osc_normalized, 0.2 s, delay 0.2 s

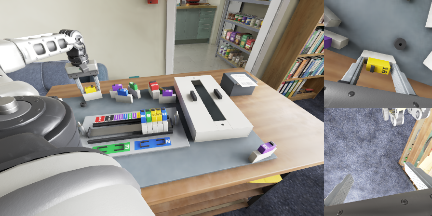R 298 -358 301, 0 0 -100, 0 100 0, 110. L 217 689 61, 0 1 -100, -94 35 0, 58. Base. Head 49 40. Camera 96 64 411, 51 58 -64, 75 -66 0

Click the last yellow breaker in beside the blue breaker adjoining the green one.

[0.000, 0.000, 0.000, 0.000, 0.000, 0.000, -1.00, 0.002, -0.002, 0.000, 0.003, 0.004, -0.002, 0.48, 0.000, 0.000, 0.000, 0.000, 0.000]
